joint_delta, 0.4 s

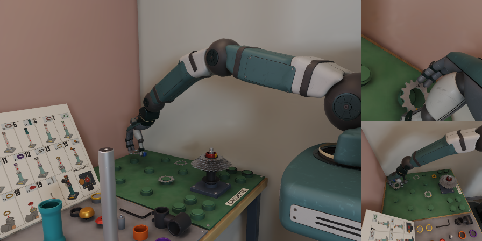R joints 14 69 52 21 0, 814 -165 52, 2 -1 -100, 97 -23 2, 59, tips 15 7 125, 21 81 125, 5 82 126. Torso joints 646. Base. Camera 4 632 405, 58 -79 -20, -81 -59 -1

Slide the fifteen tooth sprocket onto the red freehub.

R509311812379506485t500505500i500497500m500498500 B500500500
